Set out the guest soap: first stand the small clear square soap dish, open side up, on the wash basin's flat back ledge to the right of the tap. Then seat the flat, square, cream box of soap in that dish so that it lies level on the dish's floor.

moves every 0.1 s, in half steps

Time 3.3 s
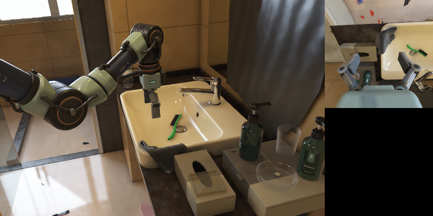C527 R490605452500600500474500597096e441571398

hold
B499501498
B498505493
B497511486
B495517479
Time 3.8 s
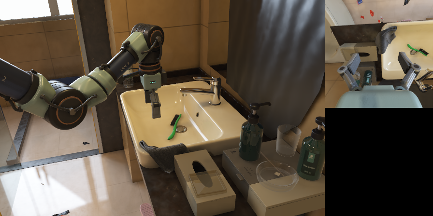C527 R491605452500600500476500597096e440571400

B493522473
B491527466
B490532460
B489537454
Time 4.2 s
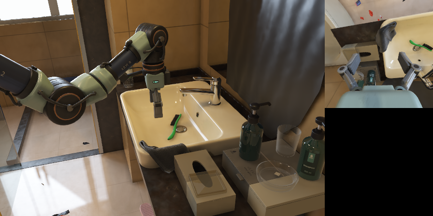C527 R494605452500600500486500599096e438571406

B488542448
B487545443
B486550437
B486553433
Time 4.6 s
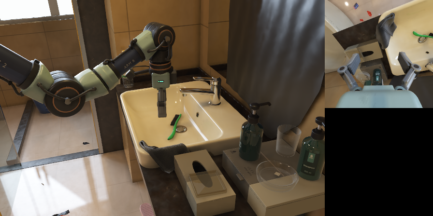C527 R499605453500600500503500600096e436571416

B485557428
B484559426
B483562422
B483563421
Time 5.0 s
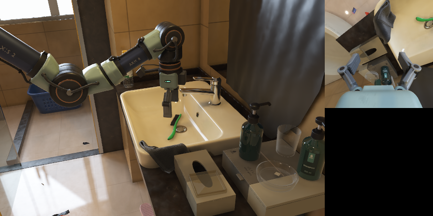C527 R505605452500600500523500597096e437571430

B483565419
B483566417
B483566417
B483567416
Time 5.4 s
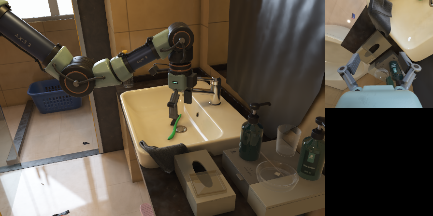C527 R514605448500600500550500587096e441571445

B483565419
B483564419
B483562422
B484561424
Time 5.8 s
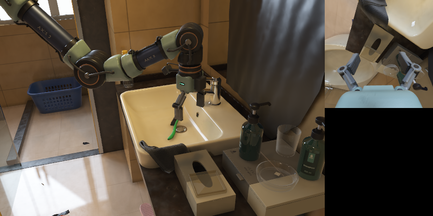C527 R520605444500600500569500572096e449571459

B484560425
B485557429
B486553434
B486549437
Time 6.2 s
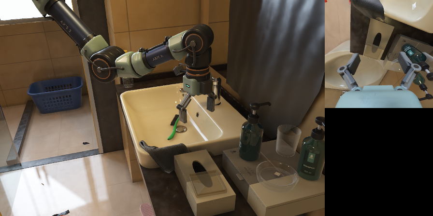C527 R525605439500600500584500555096e459571469

B487546442
B488542446
B489537453
B490532459
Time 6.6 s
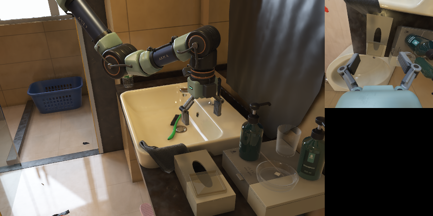C527 R527605434500600500591500542096e467571474

B491528465
B493523471
B494517478
B496511485
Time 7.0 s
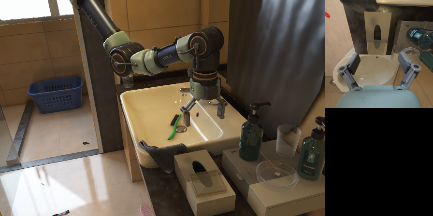C527 R529605431500600500595500532096e472571477

B498506492
hold
hold
R497508495494508492500
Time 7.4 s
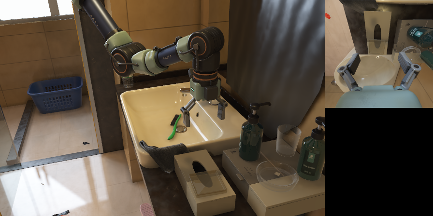C527 R529605430500600500595500530096e473571477

R495516489489516483500
R492526484487526473500
R491532480487536463500
R489538476494544458500
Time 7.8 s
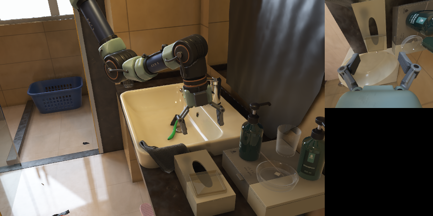C527 R527611427519598489598483512096e463579482

R490538475501546458500
R492538474512548461500
R493538476522550464500
R498536475528550469500
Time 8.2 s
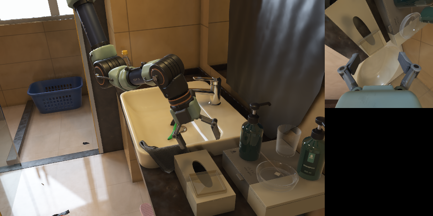C527 R526619422541590486587457475096e453585486

R498538475534550475500
R499534477537548480500
R500532478540546485500
R501532480544546490500
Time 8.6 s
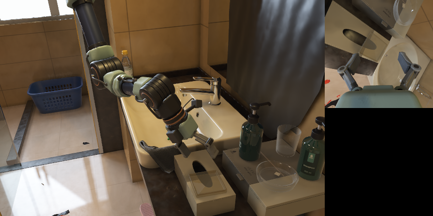C527 R525626417550586493566456439096e452584482

R501530480544546494500
R503530483542544498500
R505526487539540500500
R507522493533534502500
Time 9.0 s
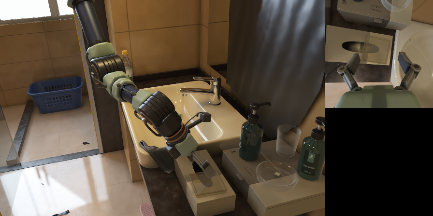C527 R526633413553585505534484407096e454579474

R504518495526528502500
R502512499518520502500
R502506499511512502500
R503504501506506501500
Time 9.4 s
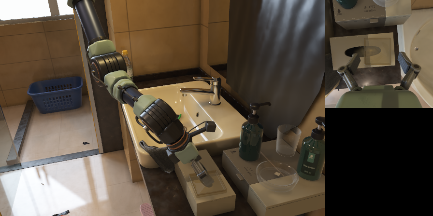C527 R527636412552585509519499402096e456577471

R501504502503502501500
hold
hold
hold
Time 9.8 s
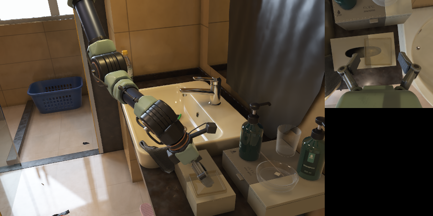C527 R527637413552585510518500402096e456576471

R511510505500502500500
R518522509
R518532509
R513536505
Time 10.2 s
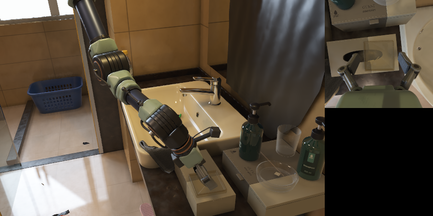C527 R531642414552585510518500402096e458575470

R508534504
R501526502
R499518498
R499514498
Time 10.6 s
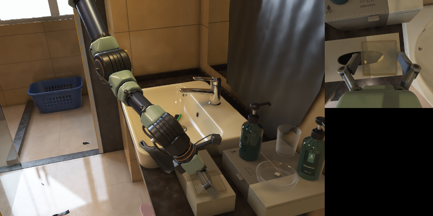C527 R531647414552585510518500402096e460573469

hold
hold
hold
hold
R500502500500500500491
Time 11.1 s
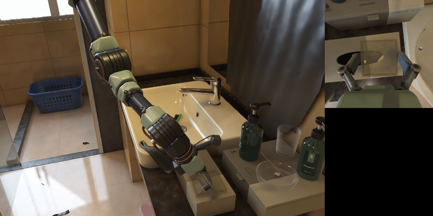C527 R531648414552585509517500402096e460573468

hold
hold
hold
hold
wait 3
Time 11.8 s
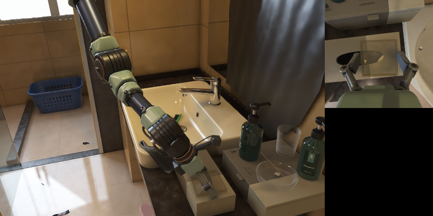C527 R531648414552585509517500402092e460573468

R500480500
R499458503
R502434511
R507416522
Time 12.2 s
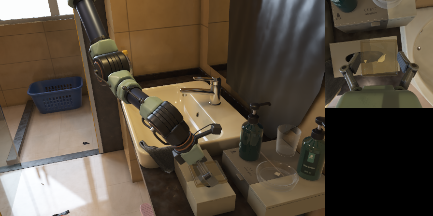C527 R531637416552585509517500401092e458576472

R513416544
R517428565
R521438585
R521450592
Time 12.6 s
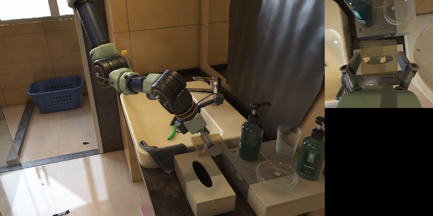C527 R535622431552585508517499401092e455583482

R522464601
R525474601
R530486603
R535498602
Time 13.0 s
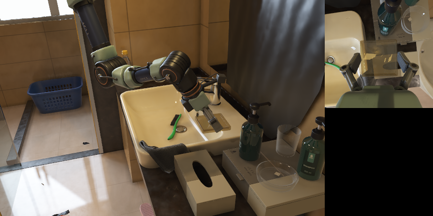C527 R540617453552585509517500401092e453587493

R538510602500496500500
R539520597500494500500
R542528592
R546534590502496499500
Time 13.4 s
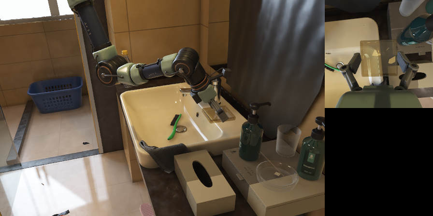C527 R549622474551585510520500402092e453589502

R549540587502494499500
R547542581502494499500
R547544577502494499500
R545544571
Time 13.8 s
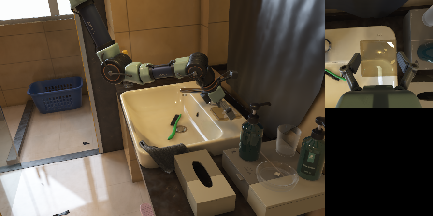C527 R558631489551585513524500403092e456589506

R539540558499496498500
R532534544501496497500
R523526528
R516518516500498500500
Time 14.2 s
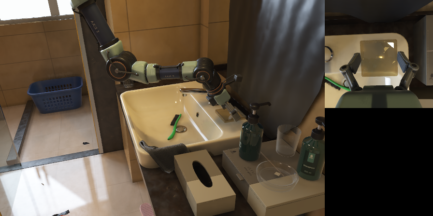C527 R566639500551585514526500403092e461587508

R507510507
R503504501
hold
hold
hold
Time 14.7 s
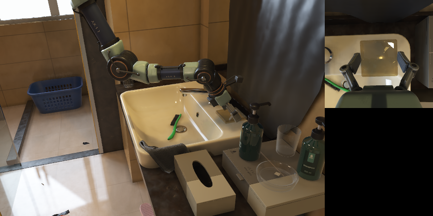C527 R566640501551585514526500404092e462587508

R508512502
R515524504
R512526504
R504524502
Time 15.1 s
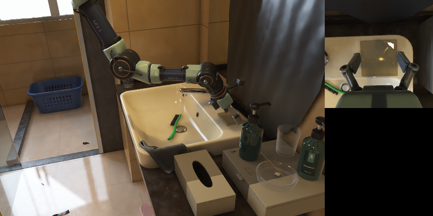C527 R568644501551585514526500404092e464586508

R501520502
R500514500
hold
hold
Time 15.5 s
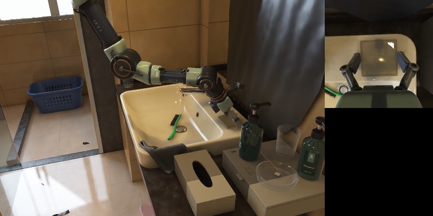C527 R569647501551585514526500404092e465586508

R500504500
hold
hold
R500504500500500500510
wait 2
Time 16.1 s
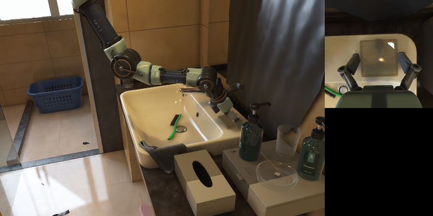C527 R569647501551585514526500404096e465585508

hold
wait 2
R498478501
R498454501500498500500
R494430506500492500500
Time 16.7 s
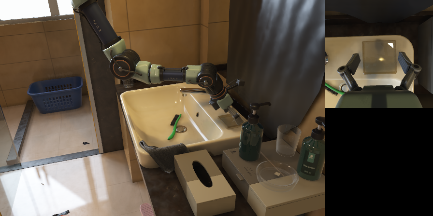C527 R568642501551585514527500404096e464586508

R490410514497484499500
R481402525496482501500
R474404537498482501500
R465412548499480503500
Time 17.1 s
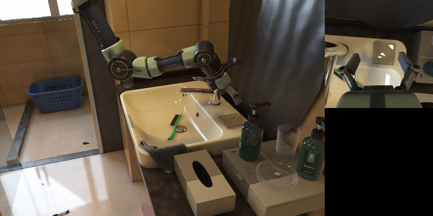C527 R564622507549585518538498408096e462587510

R459416557497480502500
R451428567497480502500
R446438575498480501500
R445452583498478501500
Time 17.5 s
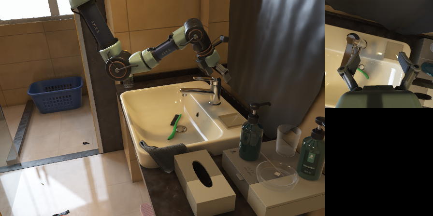C527 R555607518546586522550496413096e458589513

R445468587497478502500
R442480592498478501500
R440492593498478501500
R441502595498478501500
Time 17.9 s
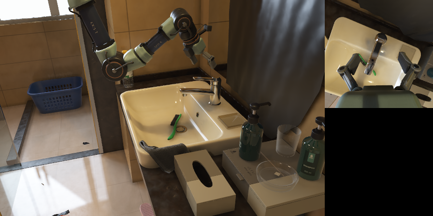C527 R541600540542586528564493423096e452591518

R444510596498478501500
R443518594498480501500
R444522593500480500500
R443528594501480502500
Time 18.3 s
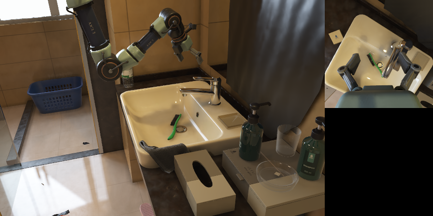C527 R529603560538587532575492434096e444592521

R444532596501482502500
R448536591501484502500
R448540591499484503500
R448544591499484503500
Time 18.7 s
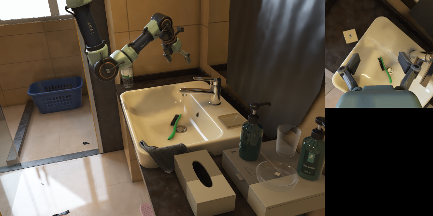C527 R517611580532588535582492444096e439593523

R451548588501484504500
R453556587501484504500
R459560586501486504500
R463566581499488506500
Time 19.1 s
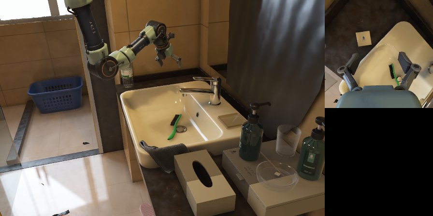C527 R507623599526589538588494453096e439593527

R468572577499488506500
R473578571500488507500
R481580558500490507500
R490572543501492504500
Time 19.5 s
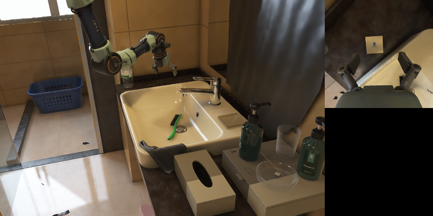C527 R501640614519591538592498460096e442591533

R495562532501494504500
R499546520
R501530512499498503500
R501516504
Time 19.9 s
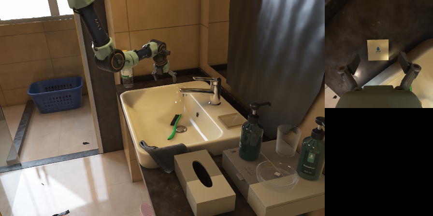C527 R501650619515591538593500463096e445590537

R502506503
hold
hold
hold
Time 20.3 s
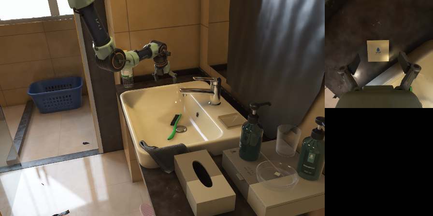C527 R501651620515591538593500463096e445590538

R500512507500500500489
R502524513500502500500
R503532515
R501534512
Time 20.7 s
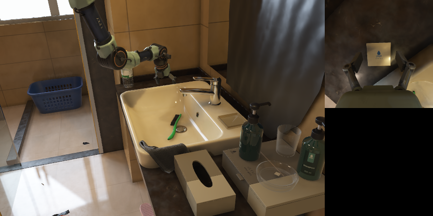C527 R501657622515591538593500462085e446589540

R499530506
R501526502
R500518500
R500512500
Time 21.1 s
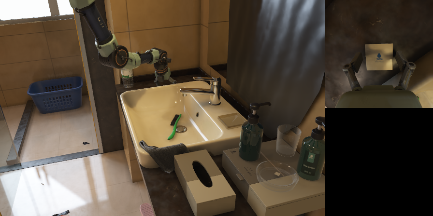C527 R501662623515591538593500462085e448588542

hold
hold
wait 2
R500500500500500500486
hold
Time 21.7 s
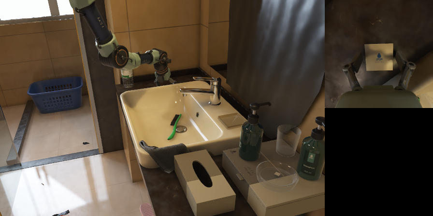C527 R501662623515591538593500462085e448588542

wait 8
R502500499
hold
hold
hold
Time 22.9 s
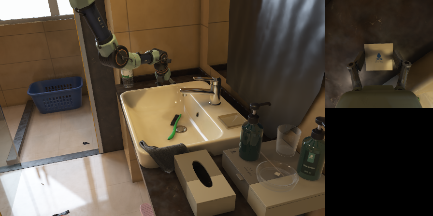C527 R501662623515591538593500462074e448588542

R500480500
R500456500
R502428499502502499500
R503406498
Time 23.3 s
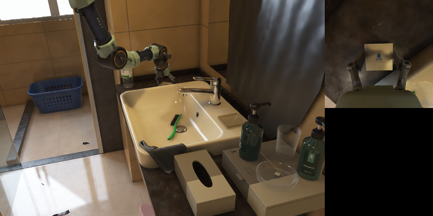C527 R501653622516591538592500462074e446589540

R505396489502504499500
R509392482503506498500
R513398472503506498500
R516398463504508499500
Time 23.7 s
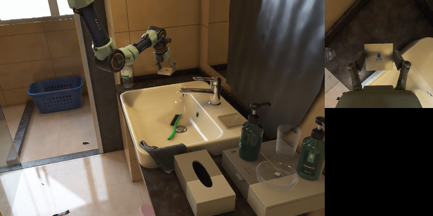C527 R503630618519590540591500458074e444590536

R523406451504510499500
R526412439503512498500
R528426431502512499500
R532432423502514499500
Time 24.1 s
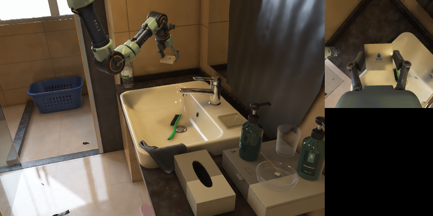C527 R508611606523588541587500451074e445591533

R537442415502514499500
R536454411502514499500
R540462401500516500500
R541470403499518498500
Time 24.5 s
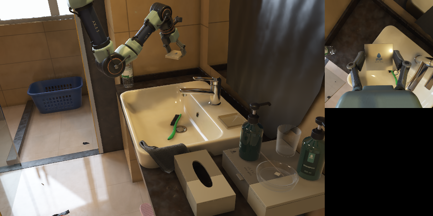C527 R516599586528587540581501442074e446591528

R541476400499518498500
R542484397500518500500
R542490397498518501500
R543494396497518499500
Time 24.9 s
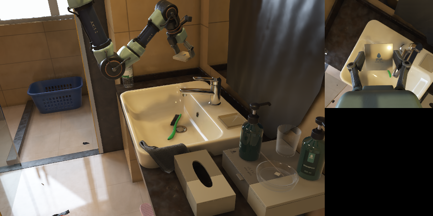C527 R525596564533587537573501432074e448591523

R545498395497518499500
R543504396498520501500
R545510398498522501500
R546516397496522501500
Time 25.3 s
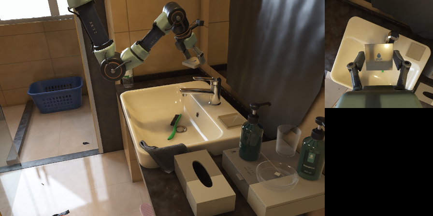C527 R535596541538587531562501422074e451591518

R545522402497522502500
R547530401497522502500
R550542409495522503500
R552552417495524503500
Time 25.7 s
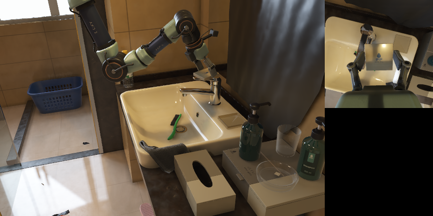C527 R545603521540589523549501413074e456590513

R552564424496524505500
R551574432496522505500
R550578445497518502500
R545578453497516502500
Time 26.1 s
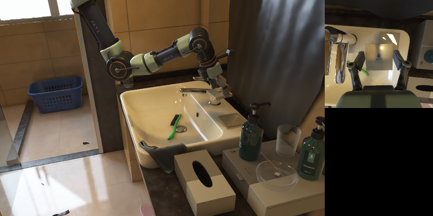C527 R556618506539591516536501407074e461587510

R536570464497514502500
R530556473497512499500
R522542483497508499500
R515526490500504500500
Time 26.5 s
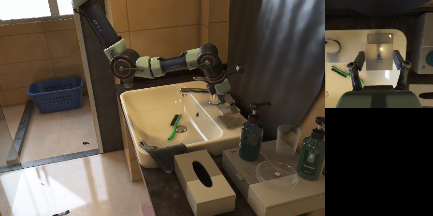C527 R563631500539591511528500404074e465585508

R508516497500502500500
hold
hold
R502500499
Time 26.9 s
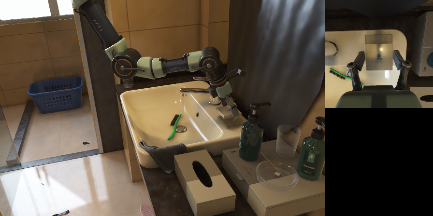C527 R564633500539591511527500404074e466585508

hold
hold
R512510504500502500500
R526520507
R527526508
